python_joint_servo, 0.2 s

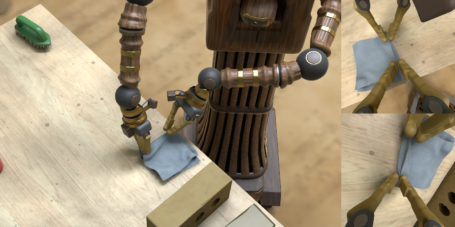R joints 126 21 -5 93 -159 23 -174, 521 -343 30, 22 21 -95, 69 66 30, 2. L joints 75 -13 83 74 -133 -50 46, 453 -271 37, 39 -55 -74, -82 -57 0, 2. Torso joints 456. Camera 1375 -229 1422, -58 -2 -82, -5 100 1
right.servo_j([2.203, 0.371, -0.089, 1.631, -2.772, 0.408, -3.032])
right.gripper.move(0.002)
left.servo_j([1.314, -0.227, 1.453, 1.287, -2.321, -0.869, 0.799])
left.gripper.move(0.002)
torso.move(0.456)

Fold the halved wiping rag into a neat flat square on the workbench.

right.servo_j([2.196, 0.420, -0.086, 1.656, -2.801, 0.372, -3.044])
right.gripper.move(0.000)
left.servo_j([1.291, -0.255, 1.435, 1.266, -2.336, -0.849, 0.796])
left.gripper.move(0.004)
